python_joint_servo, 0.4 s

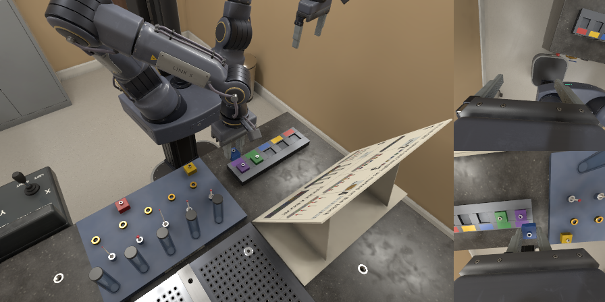R joints 9 29 33 107 -39 63 51, 420 -133 98, -1 0 -100, -12 -99 0, 29. L joints -13 -10 -11 109 -22 82 5, 311 301 239, 0 0 -100, 0 -100 0, 110. Torso joints 495. Base. Camera 762 -464 664, -48 43 -77, 67 74 0
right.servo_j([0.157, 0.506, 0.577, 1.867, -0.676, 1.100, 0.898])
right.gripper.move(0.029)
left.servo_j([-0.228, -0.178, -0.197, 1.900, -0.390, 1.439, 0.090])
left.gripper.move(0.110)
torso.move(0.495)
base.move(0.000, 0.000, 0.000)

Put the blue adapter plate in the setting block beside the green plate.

right.servo_j([-0.066, 0.731, 0.575, 1.667, -0.736, 1.166, 1.089])
right.gripper.move(0.000)
left.servo_j([-0.228, -0.179, -0.197, 1.901, -0.389, 1.439, 0.090])
